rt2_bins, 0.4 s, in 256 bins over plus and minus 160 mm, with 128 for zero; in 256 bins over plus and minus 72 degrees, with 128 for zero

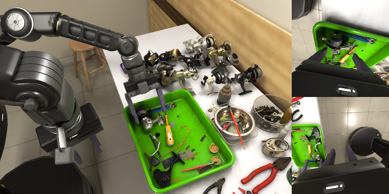R 470 -264 216, 1 11 -99, -98 -20 -3, 40. L 685 -88 57, 7 -47 -88, 100 3 7, 98. Camera 554 -554 660, 17 67 -72, 94 -33 -8

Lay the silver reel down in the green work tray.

0 128 128 128 128 128 128 161 114 154 170 128 128 128 28
